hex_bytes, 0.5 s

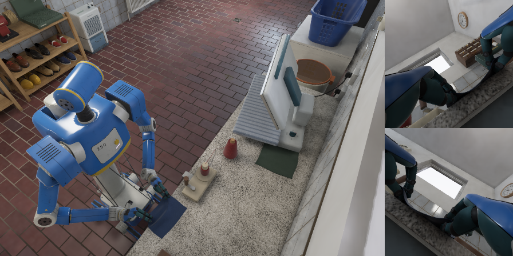R -232 1240 424, 93 21 -29, 20 -98 -6, 0, tips 16 37 125, 21 47 125, 2 47 124. L -158 1241 537, 64 21 -74, -13 98 16, 0, tips 15 -40 125, 21 -51 126, 4 -47 125. Base. Camera 1256, -1 77 63, 100 1 0

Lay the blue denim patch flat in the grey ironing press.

7FBB3C81F8248197F4FFF7E175586081486D83D80083982779C4C97FD7CC7FF7FEFFF7E18B086D80C79E8437FE7C5826800800800
